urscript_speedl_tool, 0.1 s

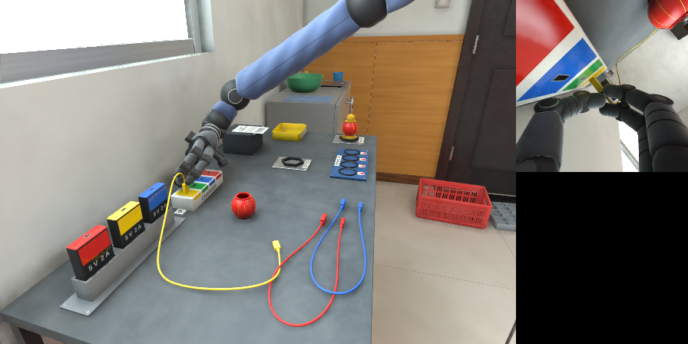R -195 327 703, -26 29 -92, 64 -66 -39, 0, tips 0 -5 158, 15 10 162, -15 6 158. Base. Camera 397, -1 40 91, 100 3 0

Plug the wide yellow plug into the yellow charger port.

speedl(in_tool([-0.004, 0.009, 0.000, 0.00, 0.00, 0.00]), a=5)
rq_move(255)
set_thumb([0.000, 0.000, 0.000])
set_index([0.000, 0.000, 0.000])
set_middle([0.000, 0.000, 0.000])
set_base([0.000, 0.000, 0.00])
